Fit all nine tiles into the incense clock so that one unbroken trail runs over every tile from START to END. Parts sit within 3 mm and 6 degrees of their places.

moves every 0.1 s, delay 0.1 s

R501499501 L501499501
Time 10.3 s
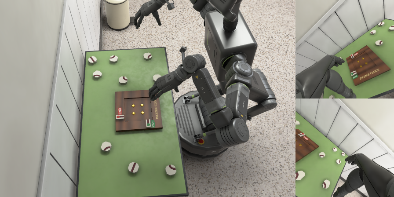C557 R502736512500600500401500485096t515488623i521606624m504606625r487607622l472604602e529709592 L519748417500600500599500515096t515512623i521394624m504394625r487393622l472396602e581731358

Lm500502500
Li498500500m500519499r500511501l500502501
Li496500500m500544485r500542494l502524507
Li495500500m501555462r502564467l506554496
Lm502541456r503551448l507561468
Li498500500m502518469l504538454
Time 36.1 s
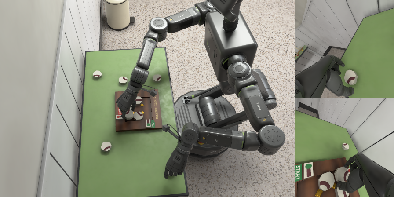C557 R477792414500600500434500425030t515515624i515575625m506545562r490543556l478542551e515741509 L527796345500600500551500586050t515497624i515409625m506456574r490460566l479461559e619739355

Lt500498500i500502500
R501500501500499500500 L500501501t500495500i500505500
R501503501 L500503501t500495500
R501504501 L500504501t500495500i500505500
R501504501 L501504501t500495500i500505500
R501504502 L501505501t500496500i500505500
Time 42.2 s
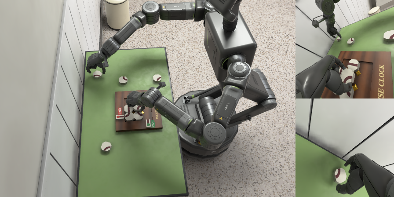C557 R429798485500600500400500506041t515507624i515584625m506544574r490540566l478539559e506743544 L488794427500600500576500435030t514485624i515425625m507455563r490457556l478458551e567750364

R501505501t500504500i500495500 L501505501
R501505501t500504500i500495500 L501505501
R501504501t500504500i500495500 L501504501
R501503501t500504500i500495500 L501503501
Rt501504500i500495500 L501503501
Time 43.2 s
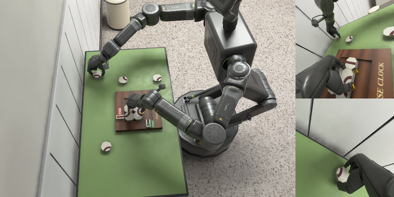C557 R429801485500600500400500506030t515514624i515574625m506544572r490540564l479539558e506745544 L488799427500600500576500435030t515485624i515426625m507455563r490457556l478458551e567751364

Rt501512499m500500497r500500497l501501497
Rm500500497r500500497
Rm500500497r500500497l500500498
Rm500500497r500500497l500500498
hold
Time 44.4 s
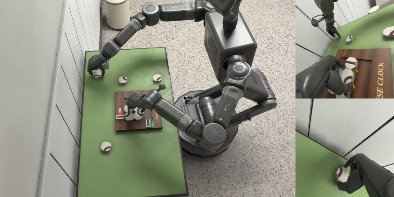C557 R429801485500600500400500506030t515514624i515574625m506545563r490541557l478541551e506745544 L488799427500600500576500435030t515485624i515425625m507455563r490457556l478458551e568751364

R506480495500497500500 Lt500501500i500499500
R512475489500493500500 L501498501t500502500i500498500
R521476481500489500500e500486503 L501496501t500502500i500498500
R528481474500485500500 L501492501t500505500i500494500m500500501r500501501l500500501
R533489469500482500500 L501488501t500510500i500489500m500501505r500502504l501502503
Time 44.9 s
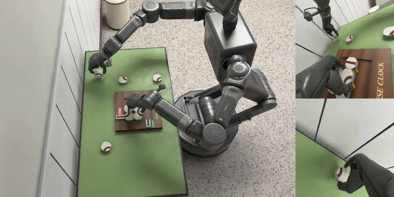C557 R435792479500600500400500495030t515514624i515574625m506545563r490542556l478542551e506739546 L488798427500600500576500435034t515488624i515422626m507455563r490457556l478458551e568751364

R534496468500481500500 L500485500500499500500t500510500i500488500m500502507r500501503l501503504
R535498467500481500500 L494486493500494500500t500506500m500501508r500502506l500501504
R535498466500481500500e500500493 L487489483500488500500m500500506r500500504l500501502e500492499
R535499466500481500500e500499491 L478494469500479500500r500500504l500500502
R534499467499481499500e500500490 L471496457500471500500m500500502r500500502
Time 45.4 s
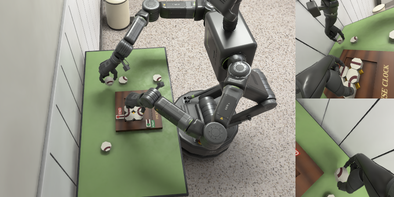C557 R452790462499600501407500462030t515514624i515574625m506545563r490542556l478542551e506739544 L484792422500600500583500444049t515497624i515409626m507457573r490459562l478460556e568748363

R534499467499481499500 L466498450500467500500r500500502l501500502
R534498467500481500500 L463498448499465501500r500500502
R534500468500482500500 L463499448499464500500r500500502l500500502
R532501470499483500500 L463500448499464500500r500501501l500500502
R527502476499486500500 L463502448499465500500r500501501
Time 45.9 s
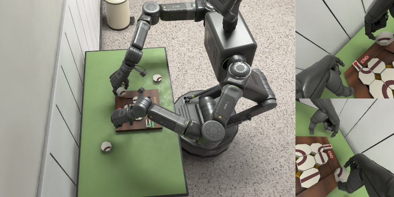C557 R469791444500600500425500434030t515514624i515574625m506545563r490542556l478542551e507741537 L466792396501600501600499500049t515497624i515409626m506457574r490459566l478461558e562747366

R519502483500489500500 L465504450499467501500e472499519
R511501491 L472506460499473501500e476499518
R504500497 L480507472499480501500
L490506486499489500500
L496503495
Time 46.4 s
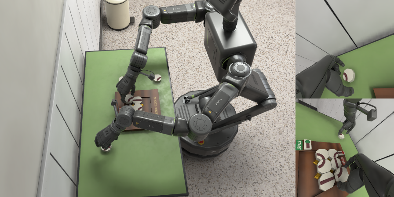C557 R475792437500600500434500425030t515514624i515574625m506545563r490542556l478542551e507742534 L452795376500600501590499544049t515497624i515409626m506457574r490460566l478461560e553747373

hold
L501500502500500501500
R501499501500499500500
hold
hold
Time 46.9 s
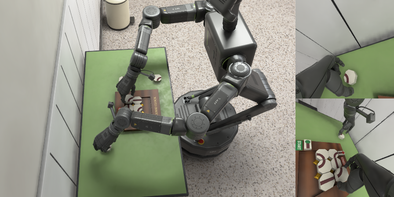C557 R475792437500600500434500425030t515514624i515574625m506545563r490542556l478542551e507742534 L451796375500600501588500547049t515497624i515409626m506457574r490460566l478461560e552748374

hold
hold
hold
L501497501
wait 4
R500500501
R500502501
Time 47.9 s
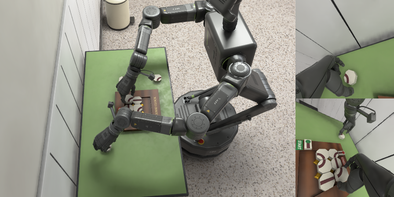C557 R475792437500600500434500425030t515514624i515574625m506545563r490542556l478542551e507742534 L451796375500600500588500547049t515497624i515409626m506457574r490460566l478461560e552748374

R500504501
R501505501
R501505501
R501504501
R501504501t500512498r500501499
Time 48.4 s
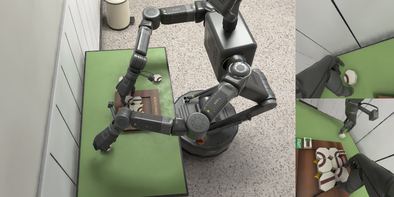C557 R475795437500600500434500425030t515514624i515574625m506545563r490542556l478542551e507744534 L451796375500600500588500547049t515497624i515409626m506457574r490460566l478461560e552748374

R501504501e501500500
R501503501
R501502501
R501503501
hold
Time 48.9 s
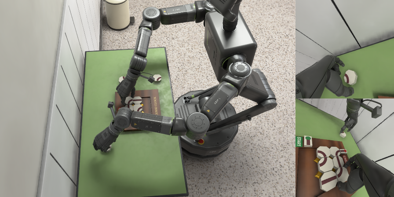C557 R475798437500600500434500425030t514515624i515574625m506545563r490543556l478542551e507744534 L451796375500600500588500547049t515497624i515409626m506457574r490460566l478461560e552748374

R501500501
R501499501
hold
hold
Rt500507499i500493499
Rt500501500i500499500
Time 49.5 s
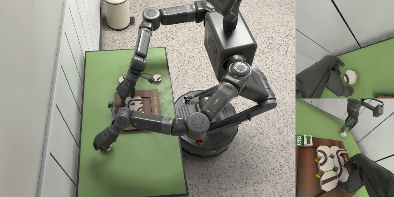C557 R475798437500600500434500425030t514515624i515574625m506545563r490543556l478542551e507745534 L451796375500600500588500547049t515497624i515409626m506457574r490460566l478461560e552747374

R501497501t500499500i500501500
Rt500499500i500502500
R501495501t500498500i500502500
R501492502t500497500i500502500
R501488502t500495500i500507500m500499504r500499502l500499501
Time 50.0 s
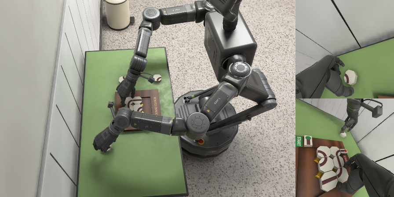C557 R475797437500600500434500425034t514512624i515577625m506545563r490543556l478542551e507744534 L451796375500600500588500547049t515497624i515409626m506457574r490460566l478461560e552747374

R500486504500501500500t500497500m500500506r500498506l501498505
R499488510500506500500t501499500i500505500m500500506r500499504l500499503
R497490518499513500500m500500506r500498504l501498505
R493494531500522500500m500499505r500499505l500499504
R491497541500529500500i500501500m500499504e498492521
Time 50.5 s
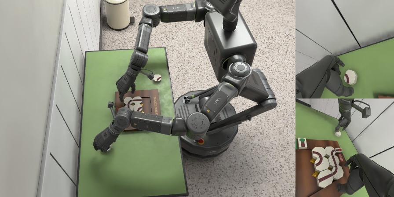C557 R474792442500600500425500433040t515509624i515584625m506544571r490540561l478540556e507741536 L451796375500600500588500547049t515497624i515409626m506457574r490460566l478461560e552747374

R490499548500534500500r500501503e499492523
R490500549500535500500m500500501r500500502l501500501e499494519
R489501548500535500500r500500501
R490505546501534500500
R492507537501527500500l500500501
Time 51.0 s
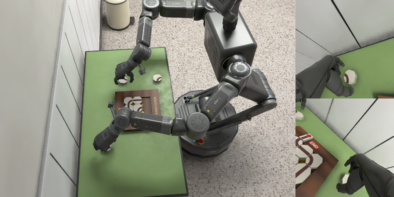C557 R468793468500600499400500492040t515509624i515584625m506543574r490540566l479539559e506739549 L451796375500600500588500547049t515497624i515409626m506457574r490460566l478461560e551748374

R495508526501518500500
R498506514500510500500
R500503506
R501501502500501500500
hold
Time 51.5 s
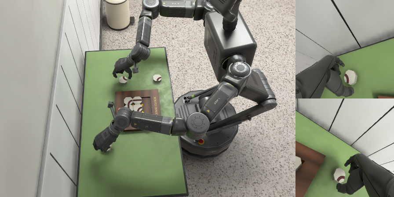C557 R467796475499600500400499510040t515509624i515584625m506543574r490540566l479539560e506741551 L451796375500600500588500547049t515497624i515409626m506457574r490460566l478461560e552748374

hold
hold
R500503501t500505500i500495500
R499507501
R500510501t500505500i500495500
R500510500t500504500i500495500e500503497
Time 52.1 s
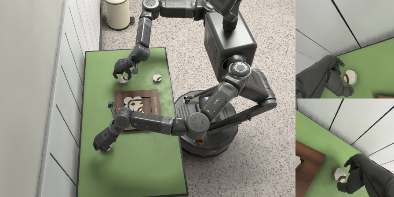C557 R466799475500600500401500510033t515514624i515580625m506543574r490540566l479539560e506742551 L451796375500600500588500547049t515497624i515409626m506457574r490460566l478461560e552748374

R501509500t500503500i500495500
R501505501500500500500t500503500i500495500
R501502502t500498500i500495500
R500500501t500501500i500499500
Rt500506499i501495499m500500499r500500499l500500499
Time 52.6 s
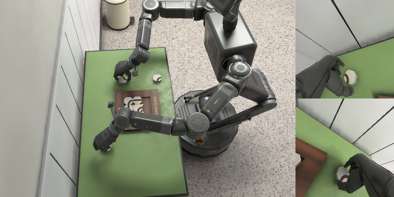C557 R466801475500600500401500510029t515515624i515574625m506543574r490540566l479539560e506743550 L451796375500600500588500547049t515497624i515409626m506457574r490460566l478461560e552748374

Rt501512499i501492499m500500497r500500497l500500497
Ri501489498l501500497
R501496501t501512499i501488498m500500497r500500497
R501491501i501487498m500500497r500500497l501501498
R503483498500497500500m500500497l500500498
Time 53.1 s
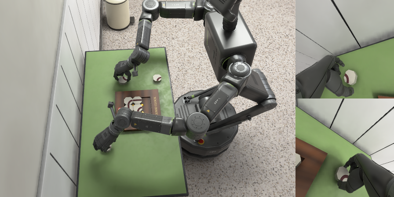C557 R466801475500600500401500510026t515517624i515573625m506543570r490540563l479539557e506743550 L451796375500600500588500547049t515497624i515409626m506457574r490460566l478461560e552748374

R507476494500491500500m500500497r500500497l500500498
R512475487500484500500m500500497r500500497l500500498
R516479480500477500500
R520486474500472500500i502489498m500500497r500501498l500501498e500492498
R522493471500469500500e500496497
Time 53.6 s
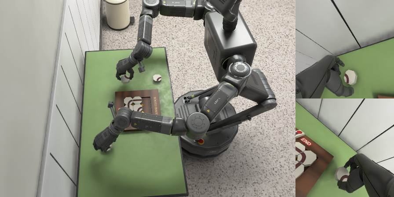C557 R472791467500600500402500479026t515517624i515573625m506543566r491540558l479540553e506738551 L451796375500600500588500547049t515497624i515409626m506457574r490460566l478461560e552748374

R523498471499468500500e500501496
R523499471499468500500m500501498r499501499l500501498e500504495
R522499472499469500500e500504493
R522499471500469500500
R522498471500468500500m500501500r500501499
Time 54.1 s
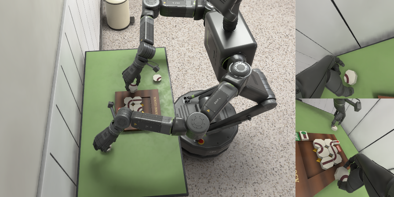C557 R483791451500600500428500430027t515517624i516573625m506544563r490541557l478541551e506738548 L451796375500600500588500547049t515497624i515409626m506457574r490460566l478461560e552747374

R523498471499468500500
R523498472499468500500
R523499472500468500500
R522499472500468500500
R521500473500470500500
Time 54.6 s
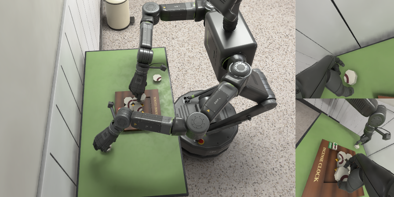C557 R493791437500600500471500404027t515517624i516573625m506545563r490542556l478542551e507741540 L451796375500600500588500547049t515497624i515409626m506457574r490460566l478461560e552747374

R519502477499474500500
R515503482499479500500
R509502490500487500500
R505500496500494500500
R502500500
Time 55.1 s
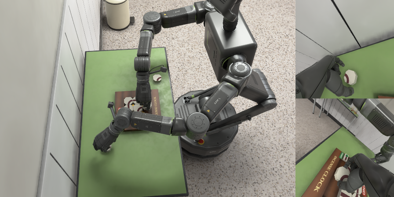C557 R500792427500600500507500400027t515517624i516573625m506545563r490542556l478542551e508747529 L451796375500600500588500547049t515497624i515409626m506457574r490460566l478461560e552747374

hold
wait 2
R500499501 L501500501t500495500i500504500
R499500501500501500500e500498499 L501502501
R499502501e500498499 L500504501t500495500i500504500
R500503501 L500504501t500495500i500504500
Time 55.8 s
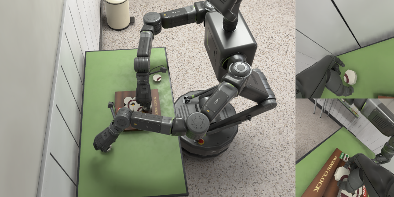C557 R500793427500600500507500400027t515517624i516573625m506545563r490542556l478542551e509747528 L451797375500600500588500547045t515494624i515412626m506457574r490460566l478461560e551748374

R500504501 L500504501i500504500
R501504501 L501504501499499500500t500496500i500504500
R501504501 L501505501t500496500i500504500
R501504501 L501505501500500500500i500505500
R501505501 L501504501t500497500i500505500
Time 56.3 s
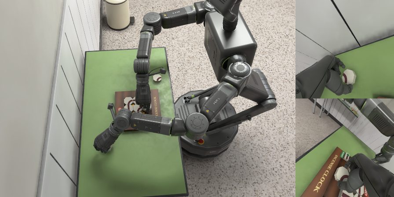C557 R500795427500600500507500400027t515517624i516573625m506545563r490542556l478542551e509748528 L450800375500600500588500548036t515488624i515418626m506457574r490460566l478461560e551749375

R501504501 L501502501t500497500i500505500
R501504502 L501501501t500496500i500505500
R501503502 Lt500496500i500505500
R501502501 Lt501497500i501503500
Lt501493499i501507499m500500498r500500498l501500498
